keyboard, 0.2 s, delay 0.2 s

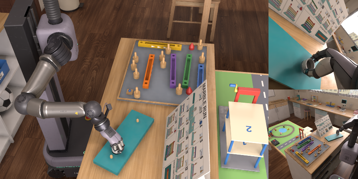R -113 1088 742, 0 100 -1, 76 -1 -65, 33, tips 15 16 105, 18 62 106, 3 61 107, -9 34 55. Base. Camera 1961, -2 71 70, 100 3 0

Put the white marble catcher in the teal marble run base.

> f4 x14
